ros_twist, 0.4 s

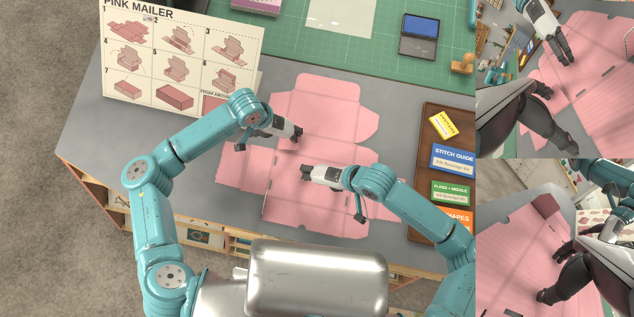R 469 -30 17, 22 -2 -98, 17 98 2, 71, tips 13 3 124, 20 89 125, 4 89 125. L 558 121 43, 18 18 -97, -18 97 14, 96, tips 15 12 123, 21 -109 123, 4 -106 125. Base. Camera -19 97 1283, 37 8 -93, 22 -97 1

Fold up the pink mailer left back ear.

right_twist: {linear: {x: 0.000, y: 0.000, z: 0.000}, angular: {x: 0.00, y: 0.00, z: 0.00}}
right_gripper: {position: 0.068}
right_thumb: {thumb_x: 0.000, thumb_y: 0.000, thumb_z: 0.000}
right_index: {index_x: 0.000, index_y: 0.000, index_z: 0.000}
right_middle: {middle_x: 0.000, middle_y: 0.000, middle_z: 0.000}
left_twist: {linear: {x: -0.001, y: -0.020, z: -0.024}, angular: {x: 0.06, y: 0.01, z: 0.00}}
left_gripper: {position: 0.096}
left_thumb: {thumb_x: 0.000, thumb_y: 0.000, thumb_z: 0.000}
left_index: {index_x: 0.001, index_y: 0.008, index_z: 0.001}
left_middle: {middle_x: 0.000, middle_y: 0.000, middle_z: 0.000}
cmd_vel: {linear: {x: 0.000, y: 0.000}, angular: {z: 0.000}}
